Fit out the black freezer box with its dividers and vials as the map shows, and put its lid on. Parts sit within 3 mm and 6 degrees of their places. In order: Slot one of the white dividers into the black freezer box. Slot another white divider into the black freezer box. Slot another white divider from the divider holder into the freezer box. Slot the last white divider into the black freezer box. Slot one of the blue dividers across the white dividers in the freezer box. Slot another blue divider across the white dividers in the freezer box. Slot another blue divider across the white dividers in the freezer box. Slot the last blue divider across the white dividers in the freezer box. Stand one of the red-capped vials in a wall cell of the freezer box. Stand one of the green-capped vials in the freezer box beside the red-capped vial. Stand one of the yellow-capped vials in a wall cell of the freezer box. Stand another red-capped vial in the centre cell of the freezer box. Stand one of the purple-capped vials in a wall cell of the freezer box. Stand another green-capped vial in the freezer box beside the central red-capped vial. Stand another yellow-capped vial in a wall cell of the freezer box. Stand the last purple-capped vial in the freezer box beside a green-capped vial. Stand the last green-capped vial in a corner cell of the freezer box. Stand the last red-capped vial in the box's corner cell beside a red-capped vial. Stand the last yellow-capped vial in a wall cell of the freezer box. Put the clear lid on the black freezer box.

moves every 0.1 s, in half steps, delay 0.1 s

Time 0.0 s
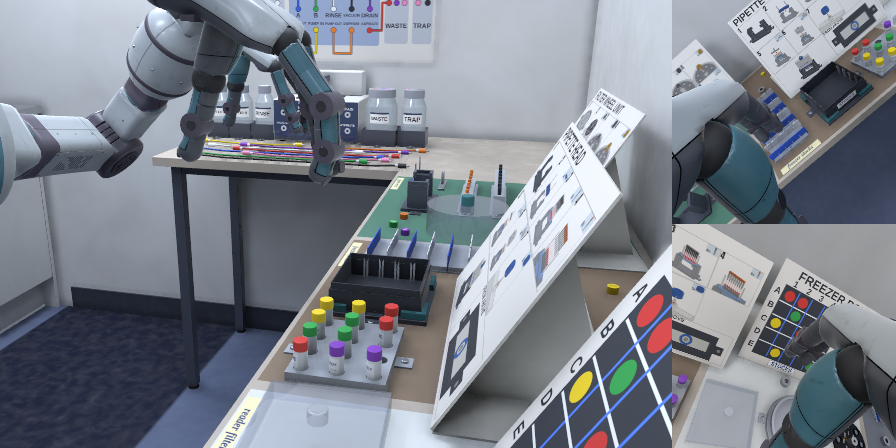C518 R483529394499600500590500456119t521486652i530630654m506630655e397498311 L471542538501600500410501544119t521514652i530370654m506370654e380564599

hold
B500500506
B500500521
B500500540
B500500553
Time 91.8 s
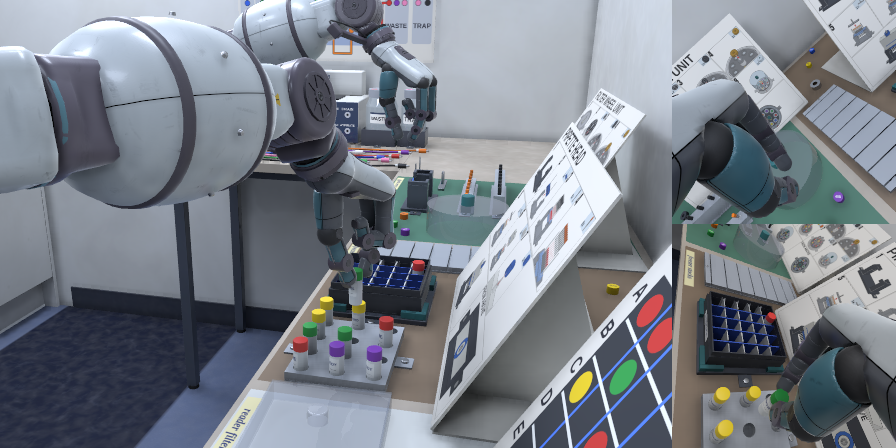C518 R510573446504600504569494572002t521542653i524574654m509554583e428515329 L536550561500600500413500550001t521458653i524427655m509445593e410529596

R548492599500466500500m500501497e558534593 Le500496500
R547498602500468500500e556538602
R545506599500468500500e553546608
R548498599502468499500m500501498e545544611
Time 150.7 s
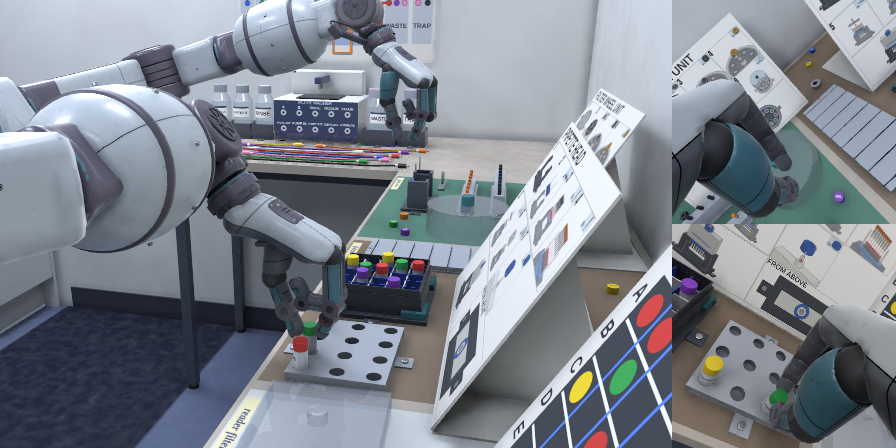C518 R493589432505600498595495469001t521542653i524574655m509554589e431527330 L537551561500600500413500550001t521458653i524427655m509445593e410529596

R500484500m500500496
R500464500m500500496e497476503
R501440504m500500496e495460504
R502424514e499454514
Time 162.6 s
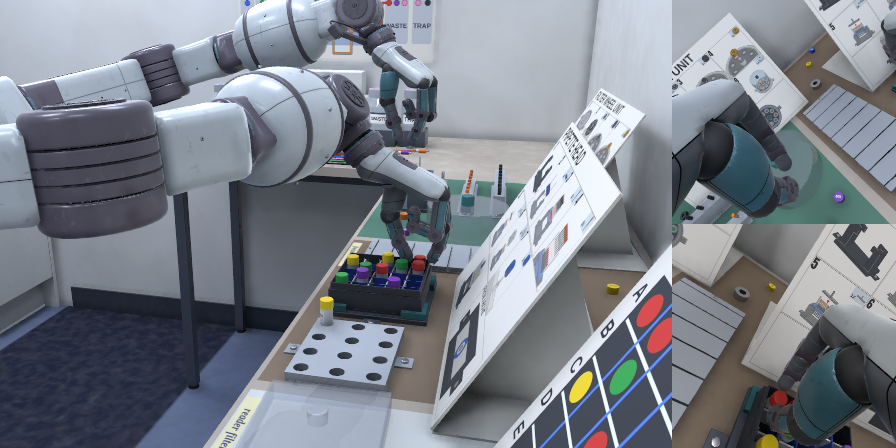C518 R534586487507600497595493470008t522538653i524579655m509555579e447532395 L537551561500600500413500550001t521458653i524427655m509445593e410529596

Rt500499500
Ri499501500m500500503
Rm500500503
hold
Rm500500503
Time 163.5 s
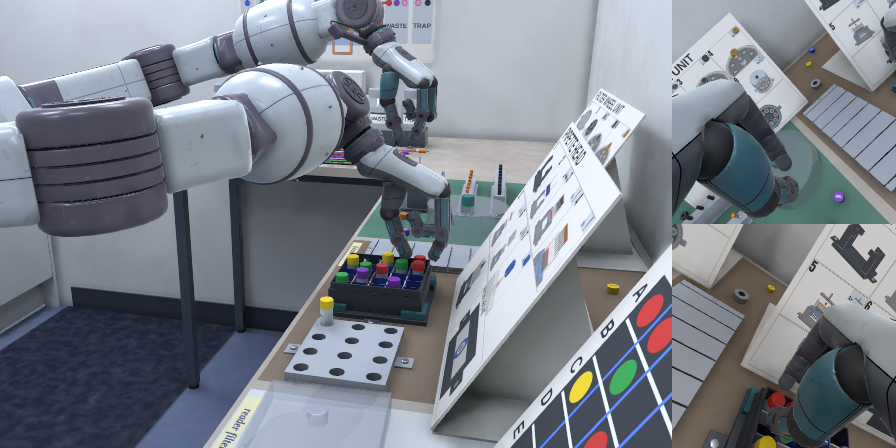C518 R534583487507600497595492471010t521537653i523580655m509554592e447530393 L537551561500600500413500550001t521458653i524427655m509445593e410529596

R457458453500430500500t500499500e494488358
R443478436501420502500e485502334
R433500428501416502500e476520334
R430508428501416504500e467534341
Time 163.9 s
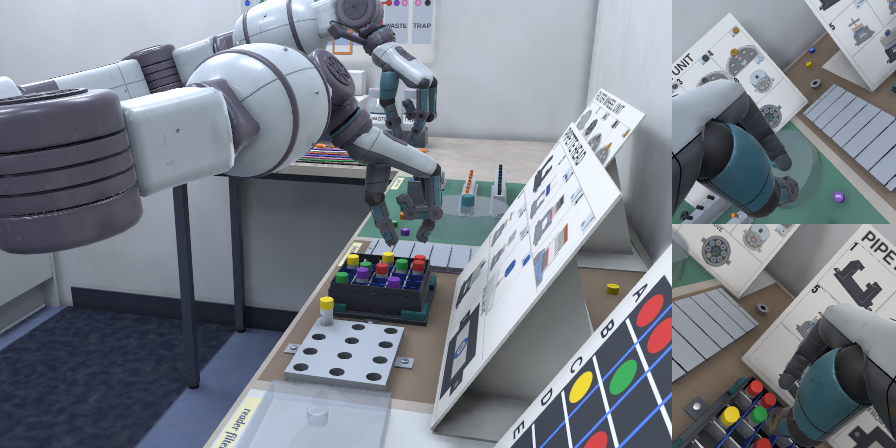C518 R526576480508600499599492511012t521535653i523581655m509555593e446528372 L537551561500600500413500550001t521458653i524427655m509445593e410529596

R429510429501414504500e464540362
R430508431501414504500
R430508428501416504500
R430510428500416506500
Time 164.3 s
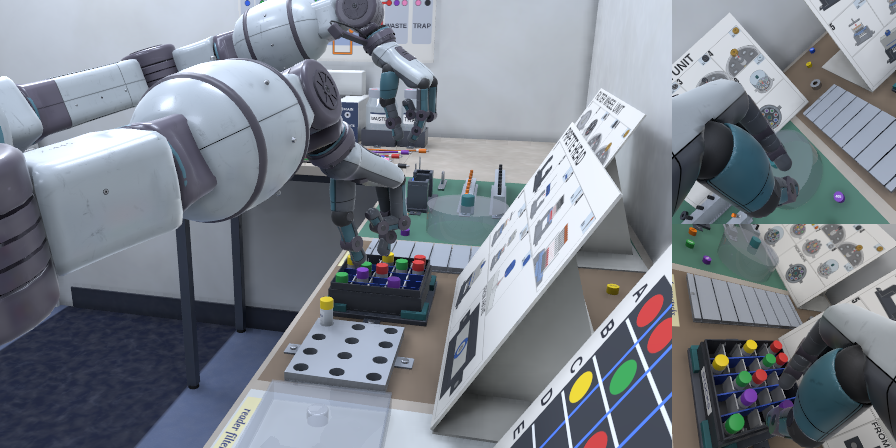C518 R512578466507600503577493564012t521535653i523581655m509555593e439535344 L537551561500600499413500550001t521458653i524427655m509445593e410529596

R438514437501426504500
R453524451501444504500
R468532469501466504500
R484528485e494518490
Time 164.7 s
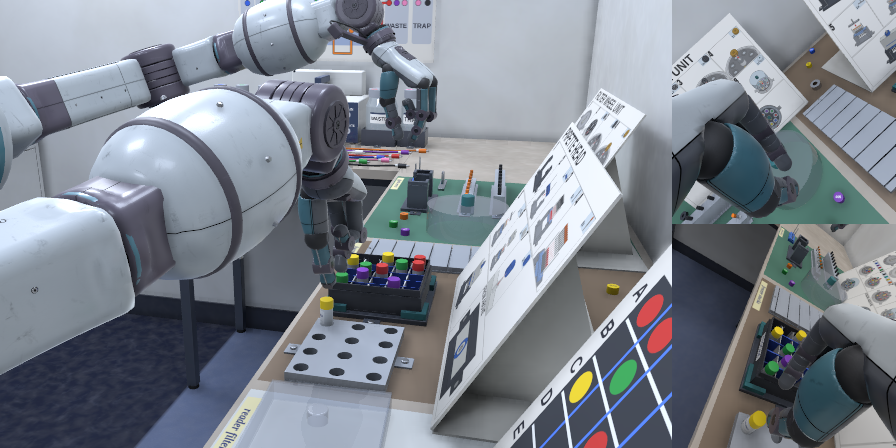C518 R499581453503600506534493594012t521535653i523581655m509555593e432548329 L537551561500600500413500550001t521458653i524427655m509445593e410529596

R495518497
hold
hold
R500500497498498501500
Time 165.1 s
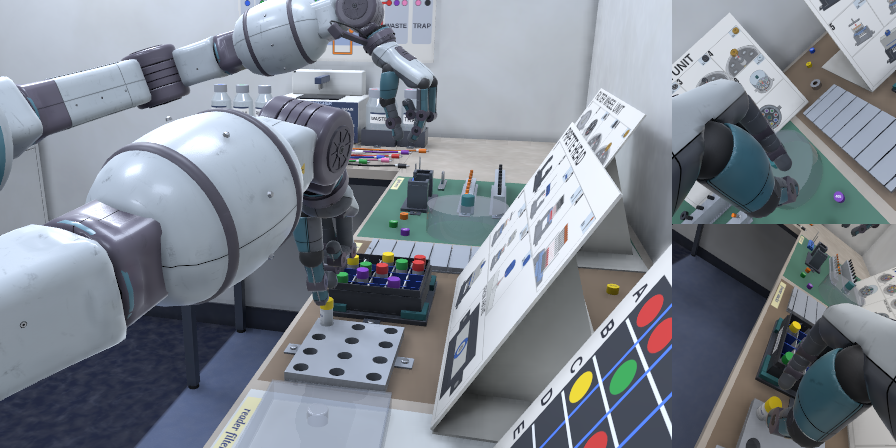C518 R498584452502600506531494595012t521535653i523581655m509555593e432549329 L537551561500600500413500550001t521458653i524427655m509445593e410529596

hold
R500500500500500500500
hold
hold
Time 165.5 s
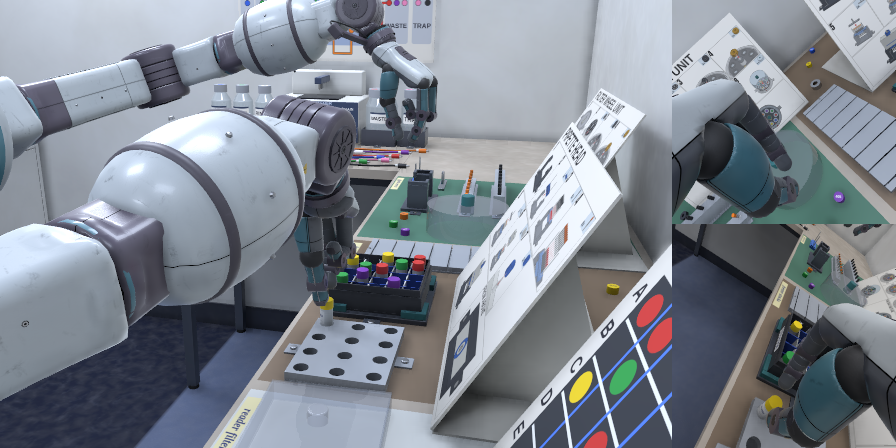C518 R498584452502600506530494595012t521535653i523581655m509555593e432549329 L537551561500600500413500550001t521458653i524427655m509445593e410529596

R503512500
R504524499
R506528500498500501500
R504520499
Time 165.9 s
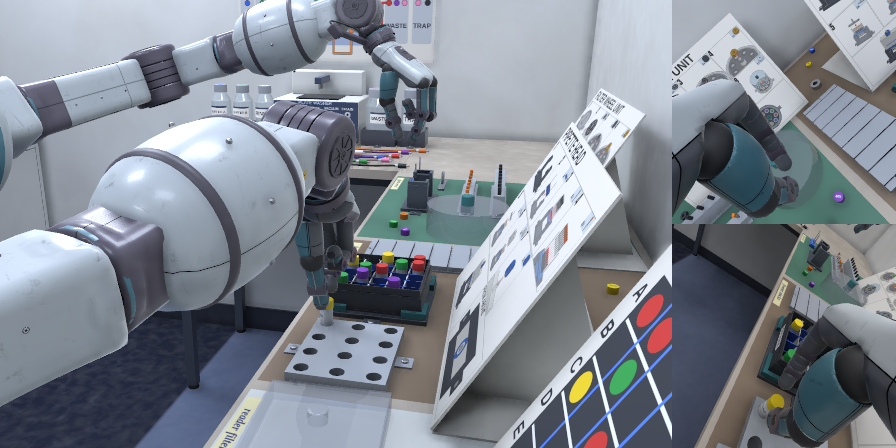C518 R498587452502600506531494595012t521535653i523581655m509555593e432551329 L537551561500600500413500550001t521458653i524427655m509445593e410529596

hold
R500504500
hold
Rt500503500i500496500
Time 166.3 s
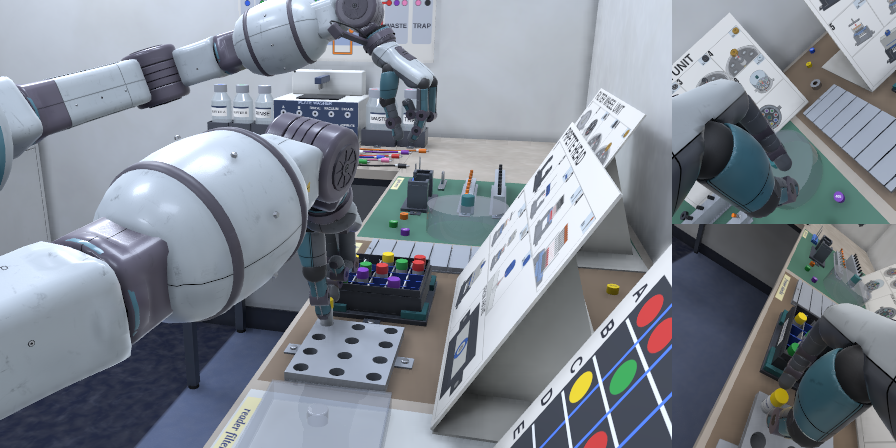C518 R499589452501600505531495595012t521535653i523581655m509555593e432551329 L537551561500600500413500550001t521458653i524427655m509445593e410529596

Rt500505500i501495500
Ri501494500
Rt500504500i501494500
Rt500504500i500495500
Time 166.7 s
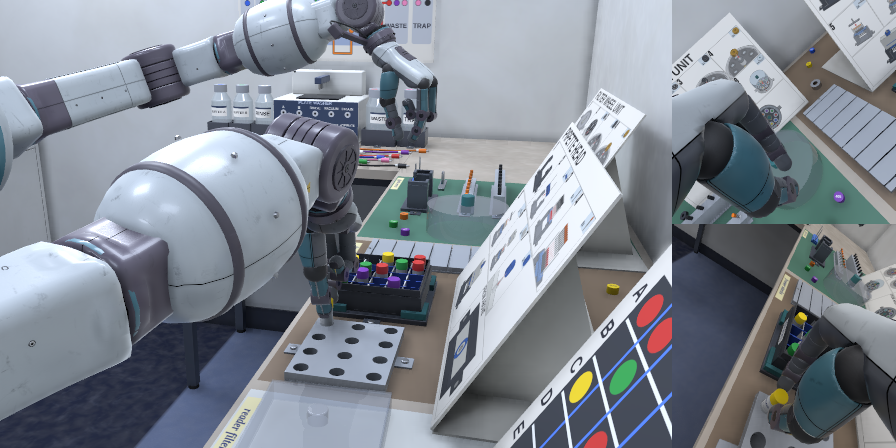C518 R499589452501600505531495595005t522539653i524575655m509555593e432551329 L537551561500600500413500550001t521458653i524427655m509445593e410529596

Rt500501499i500497499
Rt501506498i501493497m500500498
Rt501512496i502488495m500499496
R500492500t501514496i502488496
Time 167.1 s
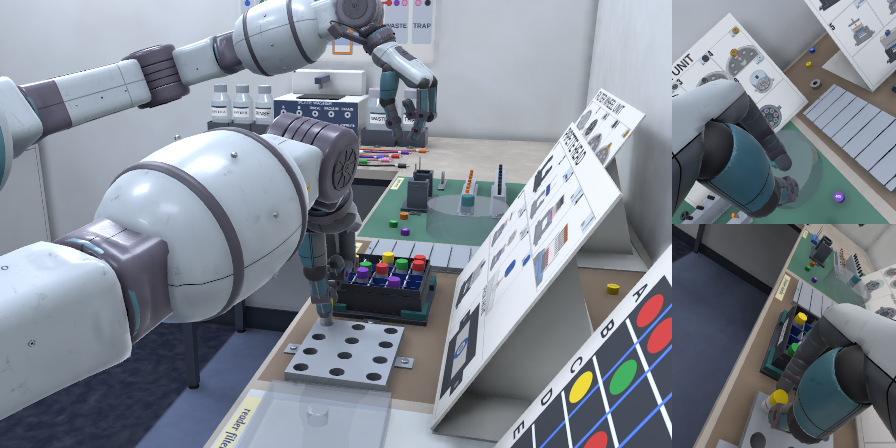C518 R499589452501600505531495595003t522540653i524573654m509554591e432551329 L537551561500600500413500550001t521458653i524427655m509445593e410529596

R500476500m500500496
R501454502m500500496
R503436503i502488496m500500496e505462506
R519428513m500500496e514456522
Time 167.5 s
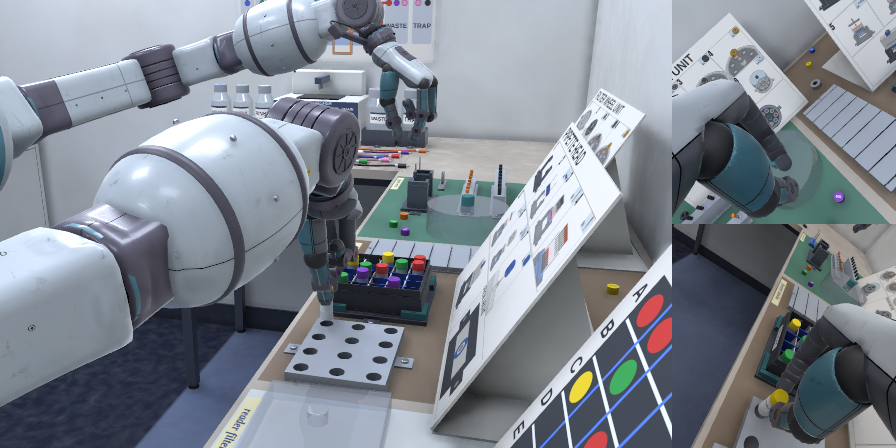C518 R499581452501600505531495595002t521541653i524573654m509554586e433547330 L537551561500600500413500550001t521458653i524427655m509445593e410529596

R547434528e526462549
R572458541500498500500m500500496e537476574
R587482549e540488590
R591496551m500501497e538492594
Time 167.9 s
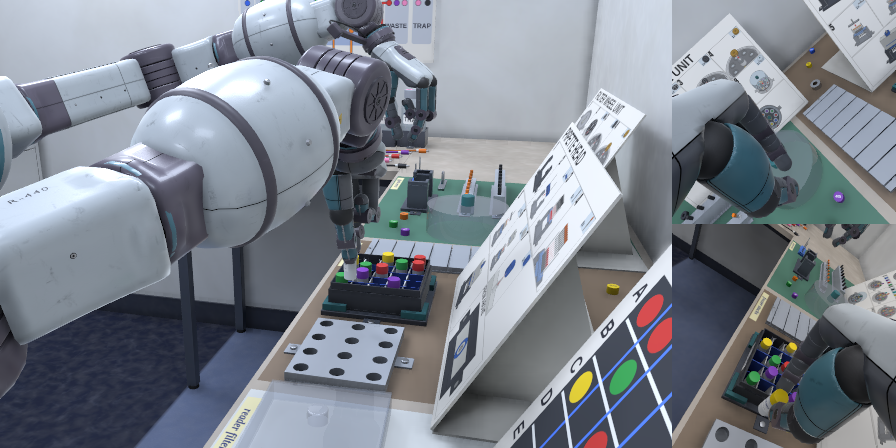C518 R509572458501600505530495595002t521541653i524573654m509554582e437542338 L536550561500600500413500550001t521458653i524427655m509445593e410529596

R590500552e535494599
R577504544e527496587
R558508534e519498568
R537516519e511504541
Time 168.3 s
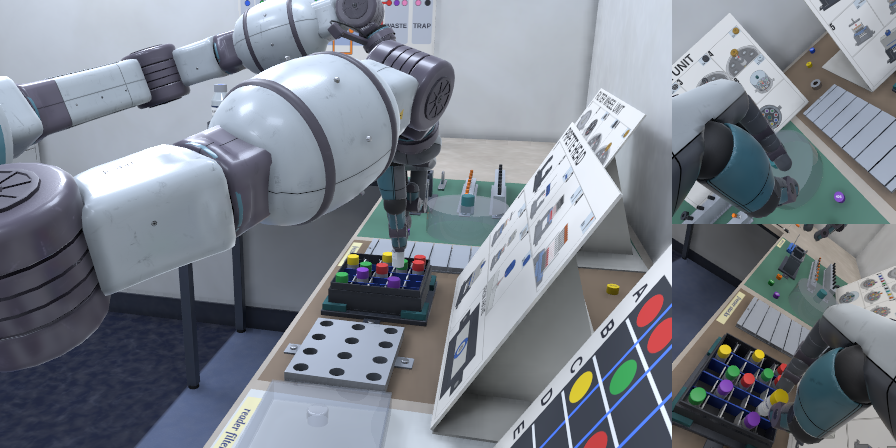C518 R527572468501600505530495595003t521541653i524573654m509555580e445541361 L537551561500600500413500550001t521458653i524427655m509445593e410529596

R518516508e504506517
R506512500e503504503
R502506499
hold
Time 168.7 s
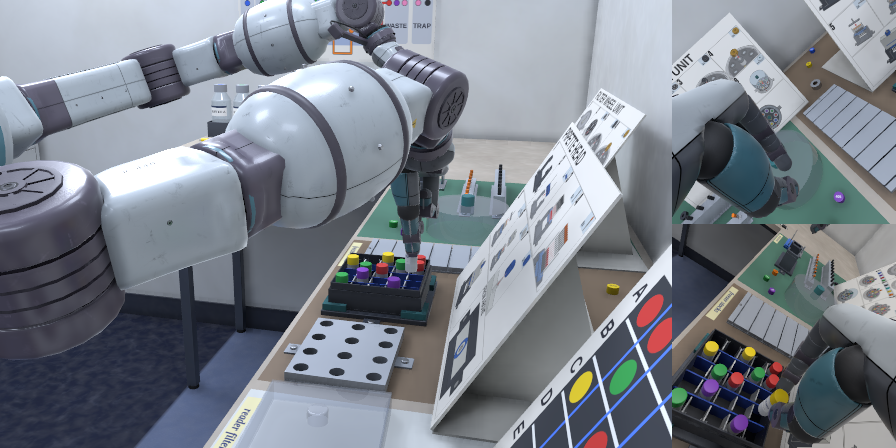C518 R529575469501600505530495595003t521541653i524573654m509555580e445542363 L537551561500600500413500550001t521458653i524427655m509445593e410529596

hold
hold
R503510500497500500500
R505524503
R505534503497500500500
